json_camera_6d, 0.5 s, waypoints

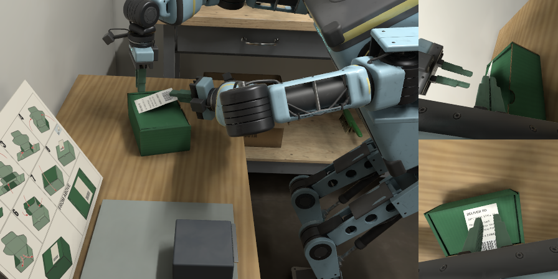R -191 -150 1321, -9 84 53, -29 -53 80, 20. L -96 -125 1342, -87 -14 47, 19 79 59, 0. Base. Camera 1450, 5 -84 -54
{"right": {"position": [-0.191, -0.150, 1.321], "rotation": [-0.953, 0.083, -0.293, -0.291, -0.529, 0.797], "gripper": 0.020}, "left": {"position": [-0.096, -0.125, 1.342], "rotation": [0.458, -0.599, 0.657, 0.190, 0.788, 0.586], "gripper": 0.000}, "base": [0.000, 0.000, 0.000]}

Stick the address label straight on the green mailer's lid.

{"right": {"position": [-0.189, -0.136, 1.311], "rotation": [-0.954, 0.079, -0.290, -0.287, -0.530, 0.798], "gripper": 0.020}, "left": {"position": [-0.095, -0.121, 1.344], "rotation": [0.468, -0.595, 0.653, 0.192, 0.790, 0.582], "gripper": 0.000}, "base": [0.000, 0.000, 0.000]}
